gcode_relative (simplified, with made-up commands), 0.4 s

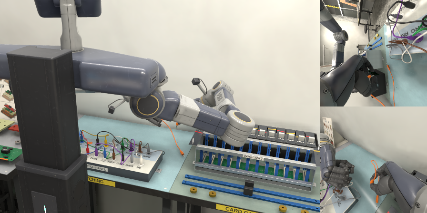R 482 -211 149, -41 54 -74, 88 46 -15, 0, tips 11 38 123, 17 56 126, 7 45 63, -10 43 56, -22 42 51. L 449 -130 134, 47 -50 -73, 71 70 -1, 5, tips 18 -32 107, 18 -62 108, 7 -43 74, -10 -40 66, -22 -39 59. Base. Camera -829 -551 787, 88 28 -39, 31 -95 1

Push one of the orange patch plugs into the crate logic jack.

T1 G91 G1 X4.4 Y-75.6 Z27.4 A-9.5 B-4.7 C4.6 S0.2
T2 G91 G1 X5.2 Y-21.8 Z-15.2 A8.1 B8.3 C10.4 S5.2
